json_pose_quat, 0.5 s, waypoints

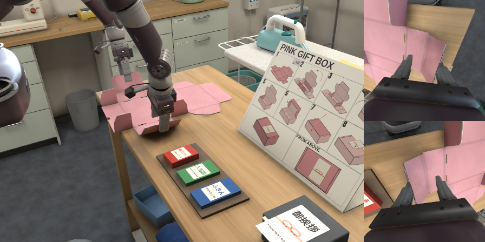R 485 -107 57, 3 31 -95, 8 95 31, 57. L 522 283 58, -2 -31 -95, 10 95 -31, 59. Base. Camera 122 -992 596, 39 78 -50, 87 -48 -7
{"right": {"position": [0.485, -0.107, 0.057], "rotation": [0.007, 0.044, 0.987, 0.158], "gripper": 0.057}, "left": {"position": [0.522, 0.283, 0.058], "rotation": [0.004, -0.049, -0.987, 0.155], "gripper": 0.059}, "base": [0.000, 0.000, 0.000]}

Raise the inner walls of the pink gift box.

{"right": {"position": [0.485, -0.110, 0.058], "rotation": [0.008, 0.044, 0.986, 0.163], "gripper": 0.030}, "left": {"position": [0.523, 0.285, 0.058], "rotation": [0.005, -0.049, -0.986, 0.157], "gripper": 0.030}}
